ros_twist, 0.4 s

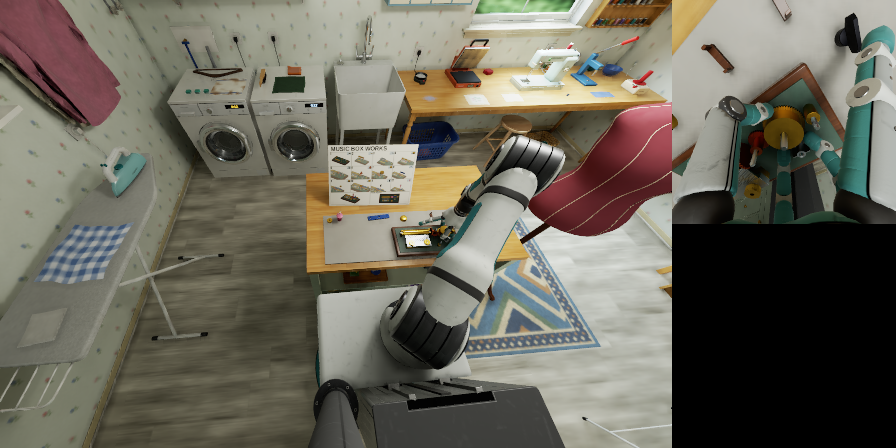R 485 -361 59, 0 0 -100, -100 3 0, 52, tips 0 -34 147, 109 -35 132, 20 27 147, -20 28 147, -109 -35 132. Base. Camera 3 193 941, 53 -5 -84, -9 -100 1

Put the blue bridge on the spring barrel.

twist: {linear: {x: 0.000, y: 0.001, z: 0.042}, angular: {x: 0.00, y: 0.00, z: 0.00}}
gripper: {position: 0.052}
thumb: {thumb_x: 0.000, thumb_y: 0.000, thumb_z: 0.000}
index: {index_x: 0.002, index_y: -0.001, index_z: -0.003}
middle: {middle_x: 0.000, middle_y: 0.000, middle_z: 0.000}
ring: {ring_x: 0.000, ring_y: 0.000, ring_z: 0.000}
little: {little_x: -0.002, little_y: -0.001, little_z: -0.002}
cmd_vel: {linear: {x: 0.000, y: 0.000}, angular: {z: 0.000}}
